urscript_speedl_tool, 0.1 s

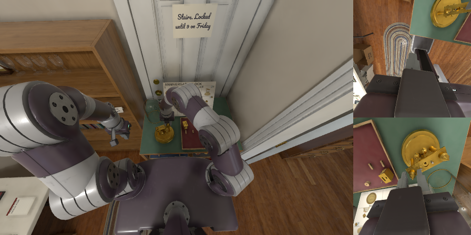R -70 749 425, 0 100 0, -100 0 0, 27. L -271 577 251, 0 100 1, 100 0 3, 0. Base. Camera 902, -1 84 54, 100 1 0

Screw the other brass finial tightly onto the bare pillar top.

speedl(in_tool([0.000, 0.000, 0.000, 0.00, 0.00, 0.02]), a=5) # right
rq_move(234) # right
speedl(in_tool([0.000, 0.000, 0.000, 0.00, 0.00, 0.00]), a=5) # left
rq_move(255) # left
set_base([0.000, 0.000, 0.00])
